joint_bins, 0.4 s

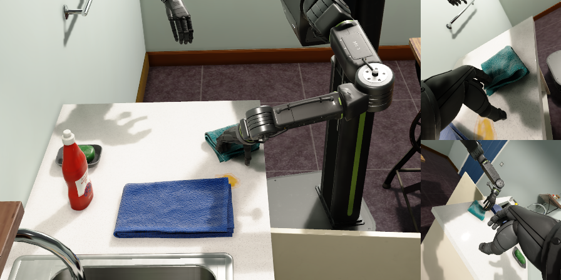R joints 90 23 -80 91 119 -60 -39, 464 77 1112, -4 20 -98, -20 96 21, 41, tips 13 13 105, 18 66 105, 3 66 105, -11 66 102, -23 67 92. L joints -47 76 40 99 118 -65 -72, 379 444 942, 3 -6 -100, -50 87 -7, 69, tips 12 2 104, 17 -80 106, 3 -80 105, -11 -81 102, -23 -81 89. Torso joints 749. Camera 606 1724 1990, -10 -79 -61, -99 15 -4

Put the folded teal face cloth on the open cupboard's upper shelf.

128 128 128 127 128 128 128 129 128 128 128 128 128 128 128 128 128 128 128 128 128 128 128 128 116 139 140 123 121 135 219 128 128 128 128 128 128 128 128 128 128 128 128 128 128 128 128
